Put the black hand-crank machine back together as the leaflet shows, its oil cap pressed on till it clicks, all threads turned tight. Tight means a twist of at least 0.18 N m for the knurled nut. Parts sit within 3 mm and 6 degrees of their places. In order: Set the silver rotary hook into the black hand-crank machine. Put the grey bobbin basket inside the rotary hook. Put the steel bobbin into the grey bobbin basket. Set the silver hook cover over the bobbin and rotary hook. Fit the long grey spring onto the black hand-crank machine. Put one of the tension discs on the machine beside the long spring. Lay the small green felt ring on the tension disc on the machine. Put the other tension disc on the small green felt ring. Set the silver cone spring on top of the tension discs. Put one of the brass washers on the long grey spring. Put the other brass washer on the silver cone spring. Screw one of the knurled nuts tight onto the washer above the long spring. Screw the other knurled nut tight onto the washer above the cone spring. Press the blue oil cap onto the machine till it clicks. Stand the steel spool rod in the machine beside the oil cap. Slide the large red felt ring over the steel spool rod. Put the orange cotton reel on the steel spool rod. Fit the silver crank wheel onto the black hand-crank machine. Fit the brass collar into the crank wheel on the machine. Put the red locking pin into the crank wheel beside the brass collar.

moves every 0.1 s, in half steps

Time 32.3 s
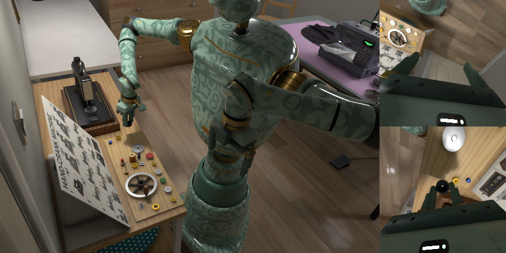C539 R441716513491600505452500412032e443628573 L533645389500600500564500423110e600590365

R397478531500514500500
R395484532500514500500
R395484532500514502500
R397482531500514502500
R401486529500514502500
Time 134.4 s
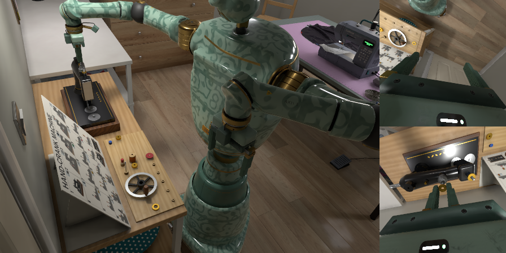C539 R386665556500600500545500411019e452615586 L533645389500600500564500423110e600590365

R502510500
R502510500
R500510500
R500510500
R500512500
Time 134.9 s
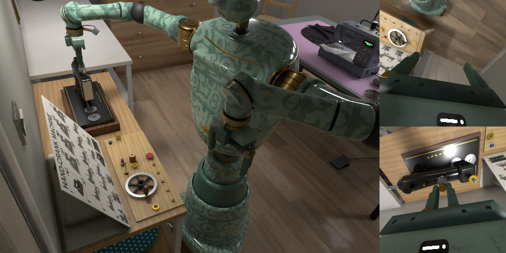C539 R386668556500600500545500411019e452616586 L533645389500600500564500423110e600590365

R502512502
R502510502
R502508500
R500508500
hold
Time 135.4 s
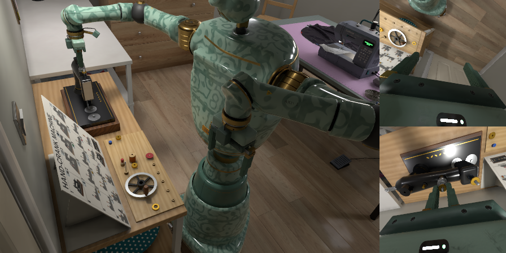C539 R386671556500600500545500411019e452616586 L533645389500600500564500423110e600590365

hold
R502500500
hold
R500500500500500500510
R500498500500500500508
R502498500
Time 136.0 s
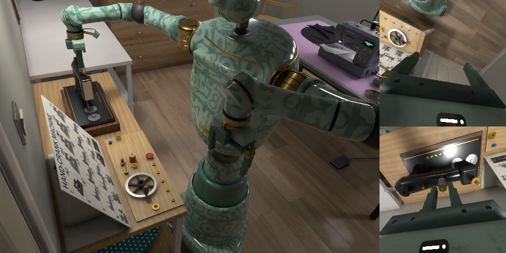C539 R386671556500600500545500411027e452616586 L533645389500600500564500423110e600590365

hold
R500498500500500500505
R500488500
R502476498
R509458491500490500500
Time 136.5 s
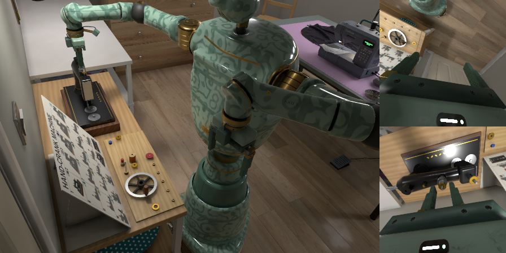C539 R387668556500600500546500411032e452616586 L533645389500600500564500423110e600590365

R517444476500478500500
R535458450500470500500
R552482426500466500503
R560496415500466500500
R562498411500464500500
